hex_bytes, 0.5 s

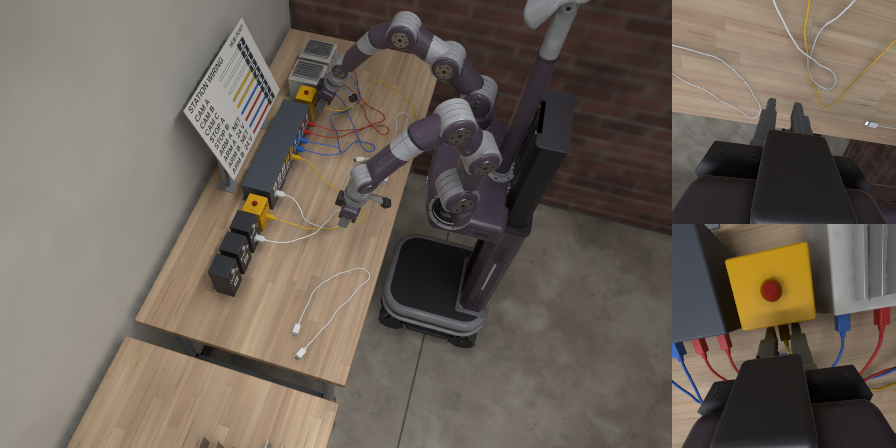R -56 1489 1436, -36 93 12, 29 -1 96, 22. L 27 1370 865, -21 98 6, 29 0 96, 24. Base. Camera 1551, 0 85 53, 100 0 0

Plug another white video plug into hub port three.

7F480B78E800800800C4D8068768228068167D6BF6800800800
